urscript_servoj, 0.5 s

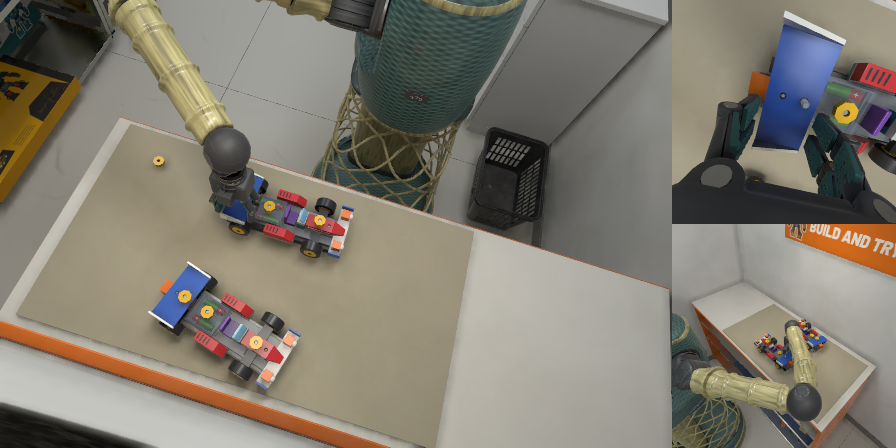R joints 130 65 48 124 -80 -77 53, 593 -339 98, 1 0 -100, 3 100 0, 66. Torso joints 603. Base. Camera 1020 -96 1083, -42 -1 -91, -26 96 11
servoj([2.2738, 1.1426, 0.8305, 2.1666, -1.3987, -1.3479, 0.9306])
rq_move(104)
set_torso([0.603])
set_base([0.000, 0.000, 0.0000])

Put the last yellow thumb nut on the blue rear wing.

servoj([2.3396, 1.1941, 0.8673, 2.1596, -1.3479, -1.4423, 0.7311])
rq_move(106)
set_base([0.000, 0.000, 0.0001])
